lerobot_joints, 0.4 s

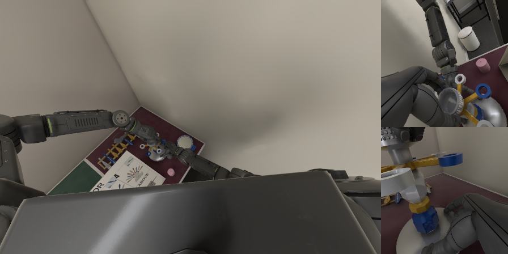R joints 10 -1 -54 56 13 -3 59, 389 149 26, -5 77 -64, 100 7 0, 47, tips 18 -1 105, 16 81 106, 5 37 61, -8 34 54, -18 33 49. L joints 76 53 -118 100 118 -36 -81, 387 174 169, 1 1 -100, 22 98 1, 43, tips 13 -9 105, 20 -65 106, 5 -64 106, -9 -33 55, -18 -33 50. Torso joints 909. Base. Head -5 61. Camera 116 -5 782, 48 -4 -87, -9 -100 0
{"right_j1.pos": 9.8, "right_j2.pos": -0.5, "right_j3.pos": -53.8, "right_j4.pos": 55.8, "right_j5.pos": 13.1, "right_j6.pos": -2.9, "right_j7.pos": 58.6, "right_grip.pos": 58, "right_thumb_x.pos": 18.5, "right_thumb_y.pos": -0.7, "right_thumb_z.pos": 105.1, "right_index_x.pos": 15.9, "right_index_y.pos": 80.9, "right_index_z.pos": 105.6, "right_middle_x.pos": 5.2, "right_middle_y.pos": 36.8, "right_middle_z.pos": 61.4, "right_ring_x.pos": -8.0, "right_ring_y.pos": 34.4, "right_ring_z.pos": 53.9, "right_little_x.pos": -18.0, "right_little_y.pos": 33.4, "right_little_z.pos": 49.1, "left_j1.pos": 76.1, "left_j2.pos": 52.5, "left_j3.pos": -118.2, "left_j4.pos": 100.3, "left_j5.pos": 117.8, "left_j6.pos": -36.3, "left_j7.pos": -80.8, "left_grip.pos": 53, "left_thumb_x.pos": 12.9, "left_thumb_y.pos": -9.2, "left_thumb_z.pos": 104.6, "left_index_x.pos": 20.1, "left_index_y.pos": -64.9, "left_index_z.pos": 105.7, "left_middle_x.pos": 4.9, "left_middle_y.pos": -63.9, "left_middle_z.pos": 105.9, "left_ring_x.pos": -8.6, "left_ring_y.pos": -33.5, "left_ring_z.pos": 55.5, "left_little_x.pos": -18.2, "left_little_y.pos": -33.0, "left_little_z.pos": 49.6, "t1.pos": 909.3, "forward.pos": 0.0, "left.pos": 0.0, "turn_left.pos": 0.0, "pan.pos": -4.9, "tilt.pos": 60.9}

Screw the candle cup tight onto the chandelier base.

{"right_j1.pos": 10.0, "right_j2.pos": -0.8, "right_j3.pos": -54.0, "right_j4.pos": 54.9, "right_j5.pos": 13.2, "right_j6.pos": -2.9, "right_j7.pos": 58.6, "right_grip.pos": 58, "right_thumb_x.pos": 12.6, "right_thumb_y.pos": -1.4, "right_thumb_z.pos": 104.9, "right_index_x.pos": 12.8, "right_index_y.pos": 78.8, "right_index_z.pos": 105.6, "right_middle_x.pos": 5.2, "right_middle_y.pos": 36.8, "right_middle_z.pos": 60.6, "right_ring_x.pos": -8.0, "right_ring_y.pos": 34.4, "right_ring_z.pos": 53.2, "right_little_x.pos": -17.8, "right_little_y.pos": 33.4, "right_little_z.pos": 49.2, "left_j1.pos": 76.4, "left_j2.pos": 36.2, "left_j3.pos": -116.1, "left_j4.pos": 86.1, "left_j5.pos": 116.3, "left_j6.pos": -72.2, "left_j7.pos": -124.0, "left_grip.pos": 29, "left_thumb_x.pos": 15.9, "left_thumb_y.pos": -45.0, "left_thumb_z.pos": 94.6, "left_index_x.pos": 18.0, "left_index_y.pos": -47.0, "left_index_z.pos": 101.7, "left_middle_x.pos": 4.9, "left_middle_y.pos": -45.8, "left_middle_z.pos": 99.7, "left_ring_x.pos": -8.6, "left_ring_y.pos": -33.5, "left_ring_z.pos": 52.4, "left_little_x.pos": -17.2, "left_little_y.pos": -33.0, "left_little_z.pos": 47.6, "t1.pos": 908.5, "forward.pos": 0.1, "left.pos": 0.0, "turn_left.pos": 0.0, "pan.pos": -4.9, "tilt.pos": 60.9}
